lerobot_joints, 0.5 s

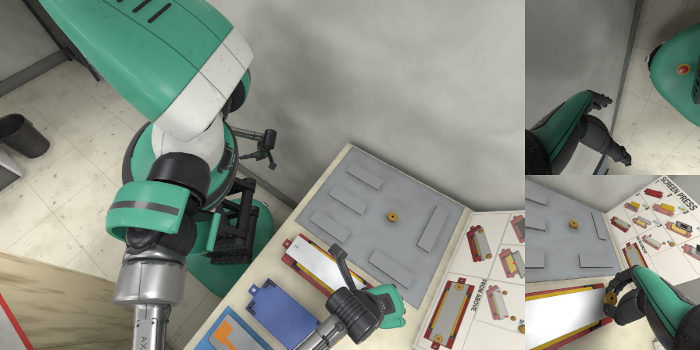R joints 119 81 -113 123 73 -52 31, 488 -263 916, -1 1 -100, 95 31 -1, 19, tips 15 30 124, 24 63 125, 6 65 125, -10 41 57, -22 41 51. L joints -34 9 5 121 -7 -98 24, 96 308 605, -80 -2 -60, -51 -51 69, 96, tips 15 12 123, 21 -106 124, 4 -106 125, -13 -107 122, -28 -104 102. Torso joints 211. Base. Camera 275 -340 1574, -10 50 -86, 99 13 -4
{"right_j1.pos": 119.2, "right_j2.pos": 80.7, "right_j3.pos": -113.5, "right_j4.pos": 122.9, "right_j5.pos": 73.3, "right_j6.pos": -51.9, "right_j7.pos": 30.6, "right_grip.pos": 20, "right_thumb_x.pos": 14.8, "right_thumb_y.pos": 29.9, "right_thumb_z.pos": 123.8, "right_index_x.pos": 24.1, "right_index_y.pos": 63.2, "right_index_z.pos": 125.0, "right_middle_x.pos": 6.1, "right_middle_y.pos": 65.4, "right_middle_z.pos": 124.9, "right_ring_x.pos": -9.7, "right_ring_y.pos": 41.4, "right_ring_z.pos": 56.8, "right_little_x.pos": -21.8, "right_little_y.pos": 41.5, "right_little_z.pos": 51.4, "left_j1.pos": -34.3, "left_j2.pos": 9.4, "left_j3.pos": 4.6, "left_j4.pos": 121.2, "left_j5.pos": -6.6, "left_j6.pos": -98.0, "left_j7.pos": 24.3, "left_grip.pos": 100, "left_thumb_x.pos": 15.1, "left_thumb_y.pos": 12.0, "left_thumb_z.pos": 123.1, "left_index_x.pos": 21.1, "left_index_y.pos": -105.7, "left_index_z.pos": 124.2, "left_middle_x.pos": 4.0, "left_middle_y.pos": -106.2, "left_middle_z.pos": 125.3, "left_ring_x.pos": -12.5, "left_ring_y.pos": -106.9, "left_ring_z.pos": 121.5, "left_little_x.pos": -28.1, "left_little_y.pos": -104.4, "left_little_z.pos": 102.2, "t1.pos": 211.2, "forward.pos": 0.0, "left.pos": 0.0, "turn_left.pos": 0.0}

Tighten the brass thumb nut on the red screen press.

{"right_j1.pos": 117.3, "right_j2.pos": 63.5, "right_j3.pos": -112.0, "right_j4.pos": 124.4, "right_j5.pos": 56.9, "right_j6.pos": -88.0, "right_j7.pos": 103.0, "right_grip.pos": 5, "right_thumb_x.pos": 17.7, "right_thumb_y.pos": 48.2, "right_thumb_z.pos": 118.1, "right_index_x.pos": 21.8, "right_index_y.pos": 52.4, "right_index_z.pos": 121.6, "right_middle_x.pos": 5.9, "right_middle_y.pos": 54.9, "right_middle_z.pos": 120.9, "right_ring_x.pos": -10.2, "right_ring_y.pos": 42.3, "right_ring_z.pos": 56.0, "right_little_x.pos": -21.5, "right_little_y.pos": 41.5, "right_little_z.pos": 51.2, "left_j1.pos": -34.4, "left_j2.pos": 9.4, "left_j3.pos": 4.7, "left_j4.pos": 121.4, "left_j5.pos": -6.6, "left_j6.pos": -98.0, "left_j7.pos": 24.3, "left_grip.pos": 100, "left_thumb_x.pos": 15.0, "left_thumb_y.pos": 12.0, "left_thumb_z.pos": 123.1, "left_index_x.pos": 21.1, "left_index_y.pos": -105.6, "left_index_z.pos": 124.2, "left_middle_x.pos": 4.0, "left_middle_y.pos": -106.2, "left_middle_z.pos": 125.3, "left_ring_x.pos": -12.6, "left_ring_y.pos": -106.9, "left_ring_z.pos": 121.5, "left_little_x.pos": -28.1, "left_little_y.pos": -104.4, "left_little_z.pos": 102.2, "t1.pos": 210.9, "forward.pos": -0.2, "left.pos": 0.0, "turn_left.pos": 0.0}
